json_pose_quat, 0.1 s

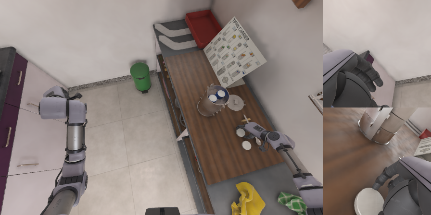R 344 -542 31, 1 1 -100, 89 46 2, 33, tips 15 13 124, 23 78 125, 5 44 69, -11 40 61, -27 38 56. L 500 460 295, 18 18 -97, -71 -65 -25, 32, tips 16 -23 125, 23 -71 125, 5 -70 125, -13 -71 122, -33 -72 109. Base. Camera 216 -2 856, 36 -1 -93, -3 -100 0
{"right": {"position": [0.344, -0.542, 0.031], "rotation": [0.003, 0.520, 0.854, 0.008], "gripper": 0.033, "thumb": [0.015, 0.013, 0.124], "index": [0.023, 0.078, 0.125], "middle": [0.005, 0.044, 0.069], "ring": [-0.011, 0.040, 0.061], "little": [-0.027, 0.038, 0.056]}, "left": {"position": [0.500, 0.460, 0.295], "rotation": [0.119, -0.908, 0.398, -0.048], "gripper": 0.032, "thumb": [0.016, -0.023, 0.125], "index": [0.023, -0.071, 0.125], "middle": [0.005, -0.070, 0.125], "ring": [-0.013, -0.071, 0.122], "little": [-0.033, -0.072, 0.109]}, "base": [0.000, 0.000, 0.000]}

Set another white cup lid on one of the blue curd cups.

{"right": {"position": [0.348, -0.542, 0.063], "rotation": [0.003, 0.519, 0.855, 0.007], "gripper": 0.018, "thumb": [0.016, 0.020, 0.123], "index": [0.022, 0.071, 0.125], "middle": [0.005, 0.044, 0.067], "ring": [-0.011, 0.040, 0.059], "little": [-0.027, 0.038, 0.055]}, "left": {"gripper": 0.033, "thumb": [0.015, -0.023, 0.125], "ring": [-0.013, -0.070, 0.122]}}
